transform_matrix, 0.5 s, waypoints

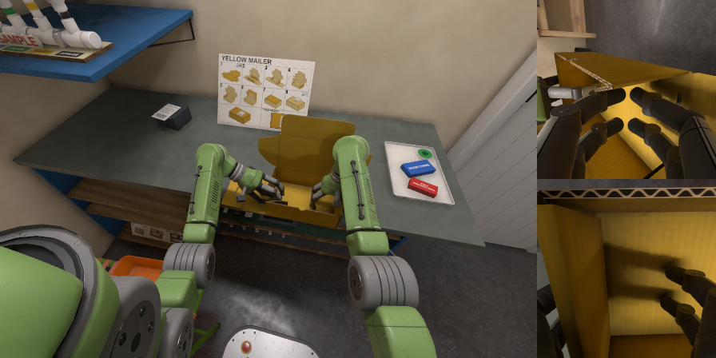R 568 -79 816, 0 2 -100, -3 100 2, 77, tips 18 -46 146, 18 47 147, -18 45 147, -18 -46 147. L 533 91 847, 1 -82 -58, -1 58 -82, 3, tips 19 10 147, 18 -9 146, -18 -10 147, -18 10 146. Base. Head 14 50. Camera 107 19 1460, 62 15 -77, 24 -97 0
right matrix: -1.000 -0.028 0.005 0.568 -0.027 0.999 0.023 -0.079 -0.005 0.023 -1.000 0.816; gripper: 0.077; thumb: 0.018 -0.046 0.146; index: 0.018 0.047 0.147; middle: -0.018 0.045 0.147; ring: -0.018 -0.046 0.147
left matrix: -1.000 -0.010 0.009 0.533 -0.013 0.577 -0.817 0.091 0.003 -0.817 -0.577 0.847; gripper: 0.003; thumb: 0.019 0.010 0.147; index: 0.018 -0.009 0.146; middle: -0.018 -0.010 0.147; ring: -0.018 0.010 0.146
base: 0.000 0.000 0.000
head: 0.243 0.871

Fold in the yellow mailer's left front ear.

right matrix: -1.000 -0.027 -0.002 0.566 -0.027 1.000 0.001 -0.081 0.002 0.001 -1.000 0.809; gripper: 0.062; index: 0.018 0.040 0.147; middle: -0.018 0.049 0.147; ring: -0.018 -0.046 0.146
left matrix: -1.000 -0.009 0.013 0.533 -0.016 0.575 -0.818 0.132 0.000 -0.818 -0.575 0.846; gripper: 0.007; index: 0.018 -0.013 0.147
base: 0.000 0.000 -0.001
head: 0.241 0.870
